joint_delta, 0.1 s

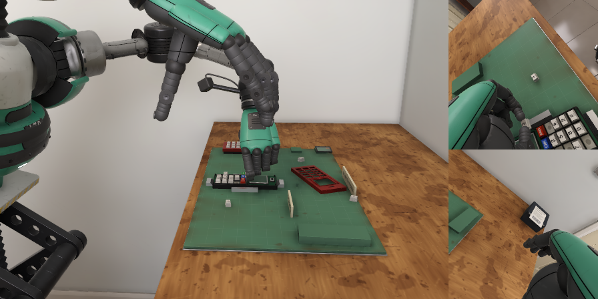R joints 6 121 34 119 102 -66 46, 496 -249 256, 0 0 -100, 100 0 0, 96, tips 15 -12 123, 21 106 124, 4 106 125, -13 107 122, -28 104 102. L joints 114 44 -103 95 111 -63 -40, 537 109 38, 0 21 -98, -9 97 21, 2, tips 18 -34 106, 18 -57 108, 6 -43 66, -10 -41 60, -21 -40 55. Torso joints 149. Base. Camera 540 -726 365, -6 95 -31, 100 7 0

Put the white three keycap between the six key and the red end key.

L500528495543486491499498t500498499i500503499m500500500r500500500l501500501 B500500500
